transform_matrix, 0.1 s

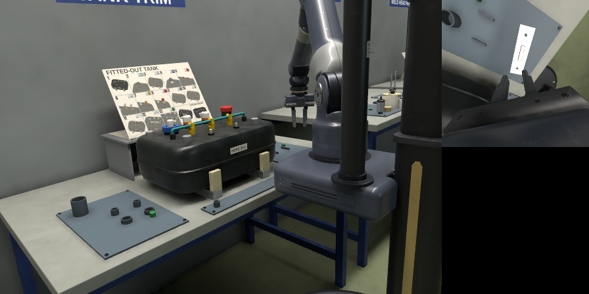R 413 -304 147, 0 0 -100, -71 -71 0, 30. Base. Camera -418 839 447, 73 -63 -26, -66 -74 -7
matrix: 0.706 -0.708 -0.002 0.413 -0.708 -0.706 0.003 -0.304 -0.004 -0.001 -1.000 0.147; gripper: 0.030
base: 0.000 0.000 0.000

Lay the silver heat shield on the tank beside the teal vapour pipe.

matrix: 0.581 -0.814 0.001 0.408 -0.814 -0.581 0.000 -0.320 0.000 -0.001 -1.000 0.118
